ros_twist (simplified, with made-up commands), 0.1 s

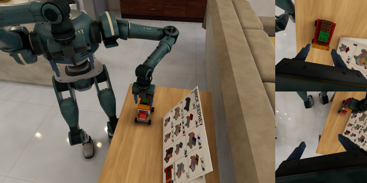R 416 15 505, 0 0 -100, 0 100 0, 110. L 346 296 147, 0 0 -100, 54 84 0, 71. Base. Camera 1013 58 929, -68 21 -70, 32 95 -3

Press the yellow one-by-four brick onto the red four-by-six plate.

right_twist: {linear: {x: 0.000, y: 0.000, z: 0.000}, angular: {x: 0.00, y: 0.00, z: 0.00}}
right_gripper: {position: 0.110}
left_twist: {linear: {x: -0.084, y: 0.081, z: 0.145}, angular: {x: 0.00, y: 0.00, z: 0.00}}
left_gripper: {position: 0.109}
cmd_vel: {linear: {x: 0.000, y: 0.000}, angular: {z: 0.00}}
